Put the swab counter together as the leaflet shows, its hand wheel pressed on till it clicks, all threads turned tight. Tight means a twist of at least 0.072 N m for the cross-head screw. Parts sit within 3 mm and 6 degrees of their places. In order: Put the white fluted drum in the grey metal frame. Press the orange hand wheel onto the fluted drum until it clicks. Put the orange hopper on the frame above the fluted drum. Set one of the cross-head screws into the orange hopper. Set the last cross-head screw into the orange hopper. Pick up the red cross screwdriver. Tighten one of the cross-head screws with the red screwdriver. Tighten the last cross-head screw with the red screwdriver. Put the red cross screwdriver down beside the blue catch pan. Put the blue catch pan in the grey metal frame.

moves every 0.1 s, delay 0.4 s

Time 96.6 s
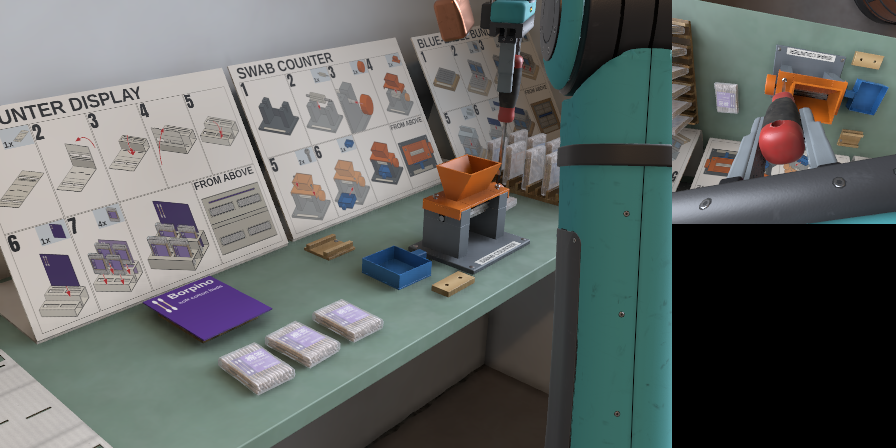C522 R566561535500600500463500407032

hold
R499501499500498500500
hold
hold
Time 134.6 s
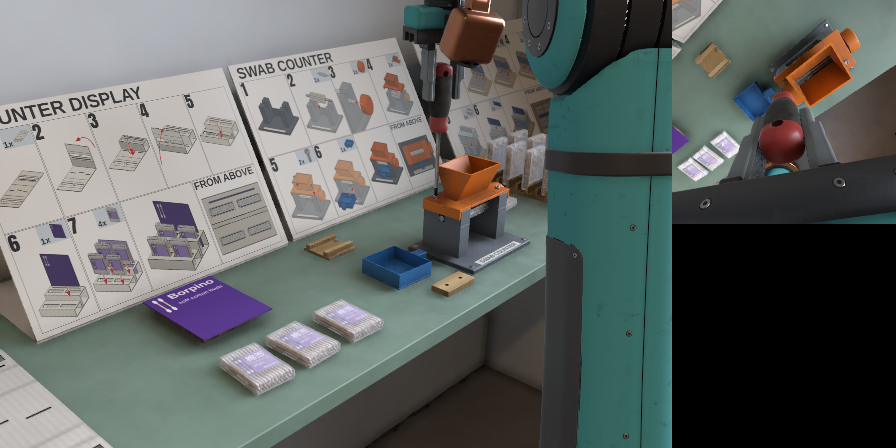C522 R539563523500600500595500533032

R499498499501428500500
R500498499501428500500
R500498498501428500500
R500499498500428500500
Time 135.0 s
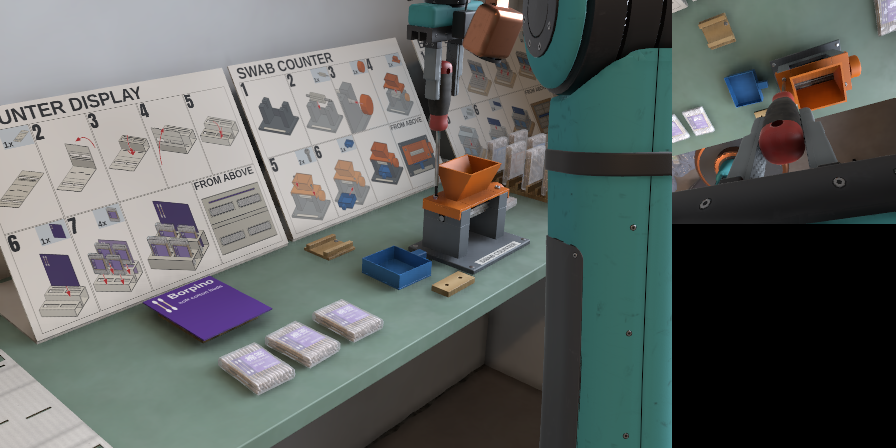C522 R539562523500600499567500574032

R500499498500428500500
R500498498500428500500
R500498499501428500500
R500498498501428500500
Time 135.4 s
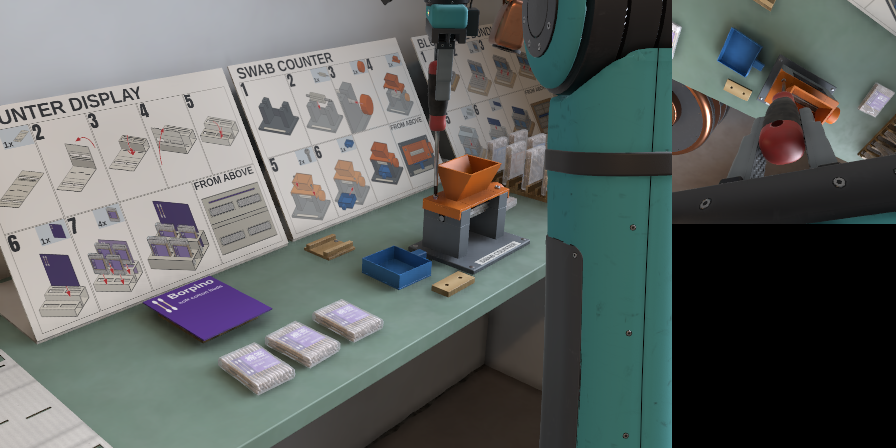C522 R539562523500600500493500600032

R500498498500428500500
R500498498500428500500
R500498499500428500500
R500498499500428501500
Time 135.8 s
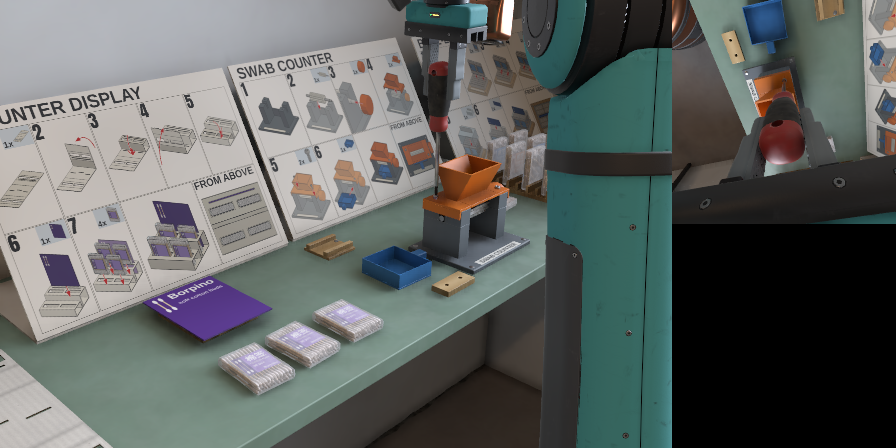C522 R539562523500600499429501571032

R500498499500428501500
R500498499500428500500
R500499498500428500500
R500499498500428500500
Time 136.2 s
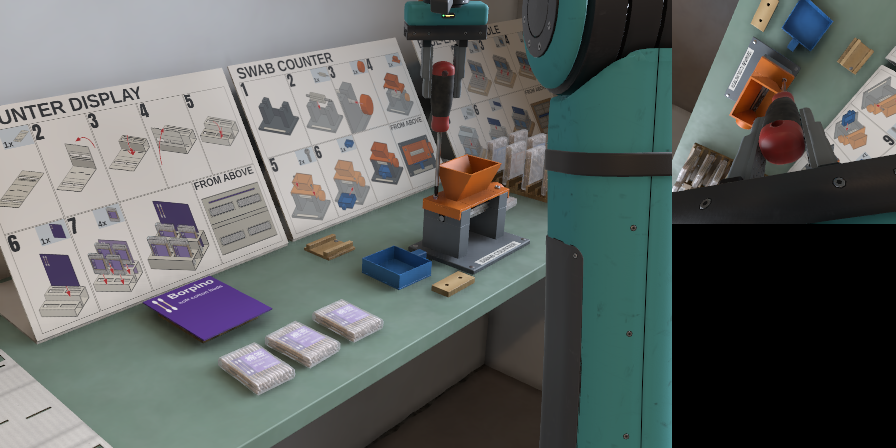C522 R539562523501600500401501487032

R500498498500428500500
R500498499500428500500
R500498499500428500500
R500500499499442500500
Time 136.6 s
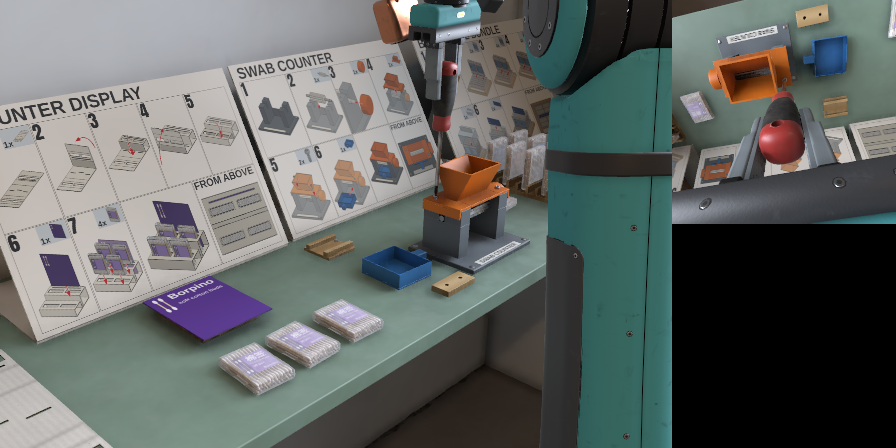C522 R539562523500600500441500419032

R500503499499464500500
hold
R500502498
hold
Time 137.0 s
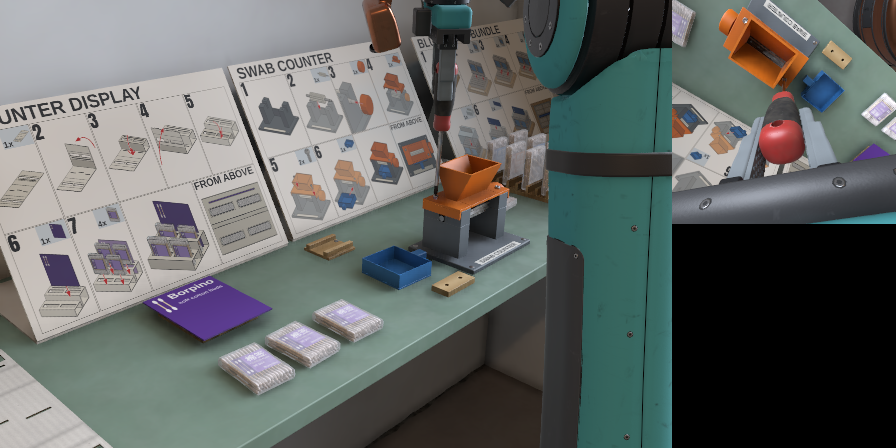C522 R539562523500600501518501402032

R500501498500500500500
hold
hold
R499501499500523500500
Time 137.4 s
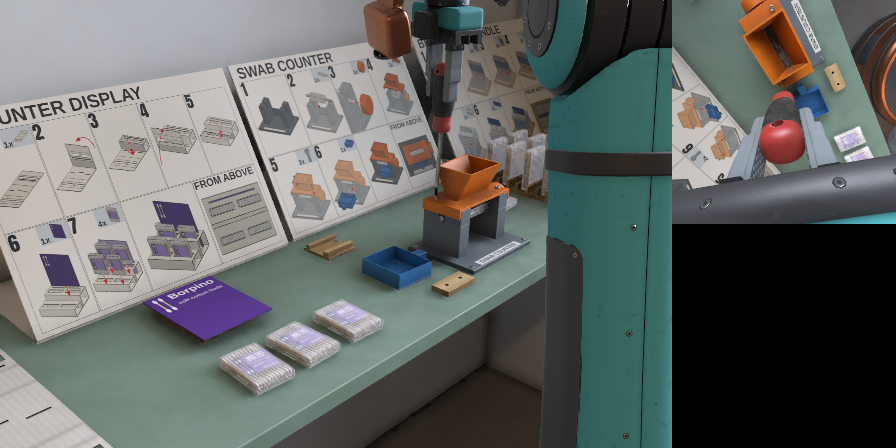C522 R540562523500600500548500412032

R499501499500545500500
R499501499500564500500
R500500498500570500500
R500500498500572500500
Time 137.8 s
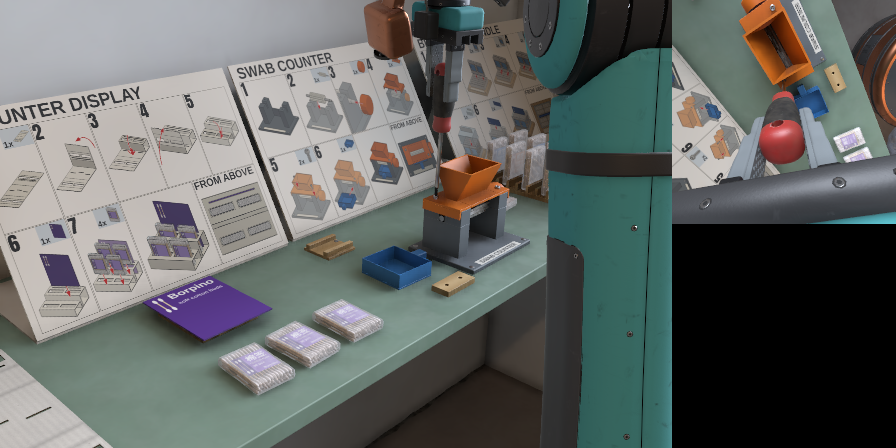C522 R540562523500600500547500412032

R500500498500573500500
R500500498500573500500
R499500498500573500500
R499500498500573500500
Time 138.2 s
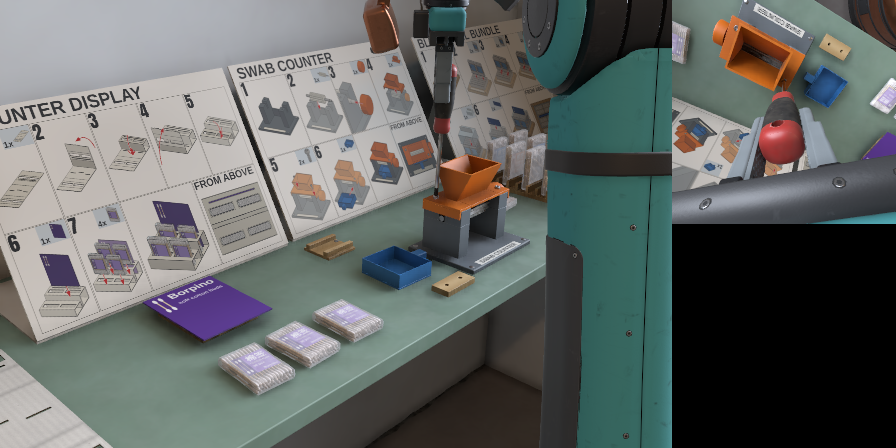C522 R539563523500600500483500401032

R499500498500573500500
R499500499500573500500
R500500499500573500500
R500500499500573500500
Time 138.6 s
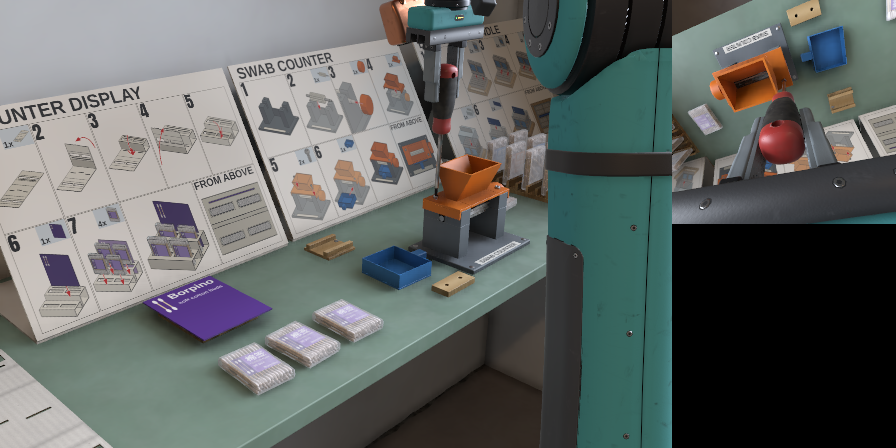C522 R540563523500600500417500444032

R500500499500573500500
R499500498500574500500
R499500499500574500500
R499500499500573500500
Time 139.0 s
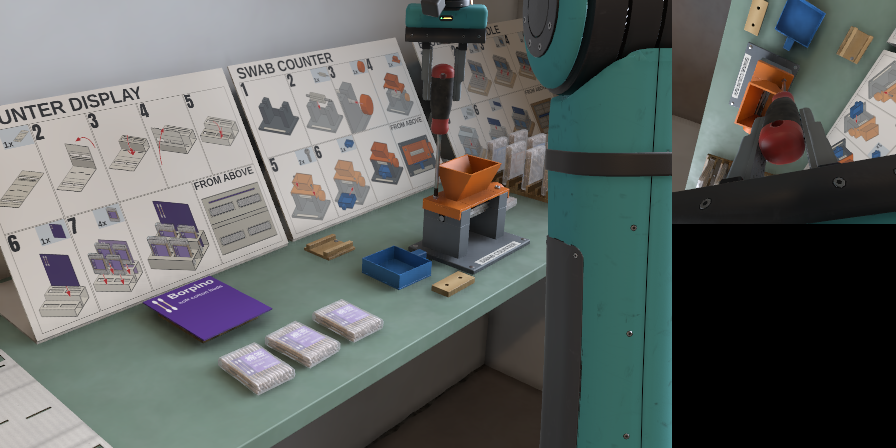C522 R539563523500600500402500522032

R499500499500573500500
R500500499500573500500
R500500499500573500500
R500500499500573500500
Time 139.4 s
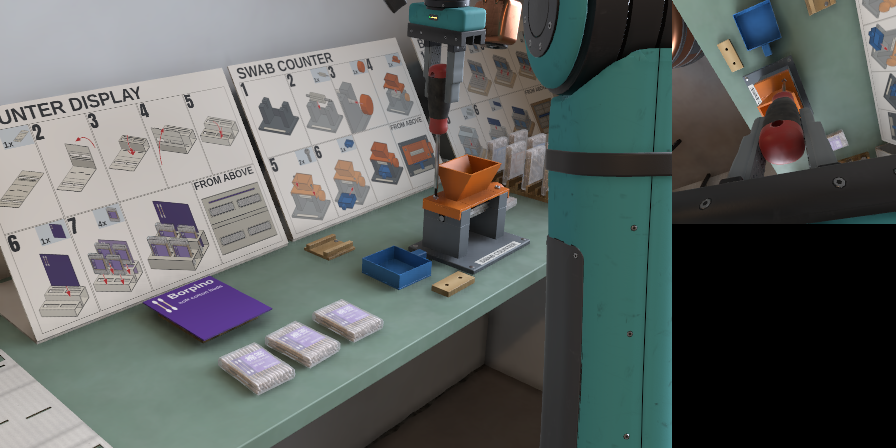C522 R539563523500600500450500586032

R500500499500573500500
R500500499500573500500
R500500498500572500500
R500498498500555500500
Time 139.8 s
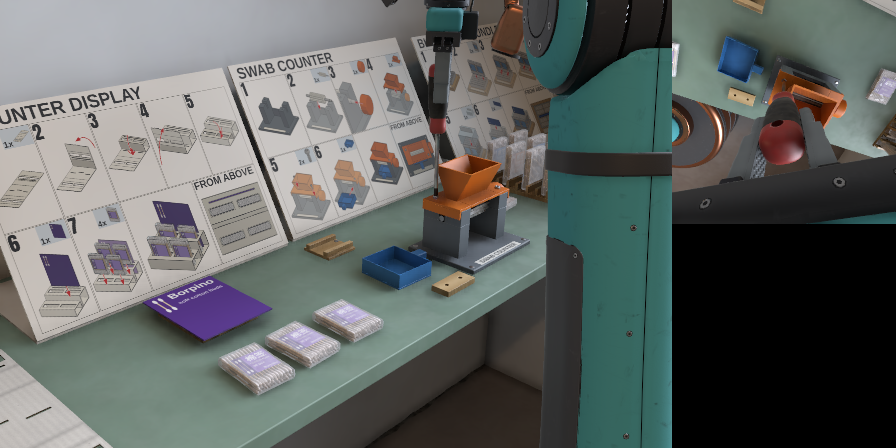C522 R539563523500600500528500596032

R500496498
R500495499500496500500
R500495499500465500500
R499496499500442500500
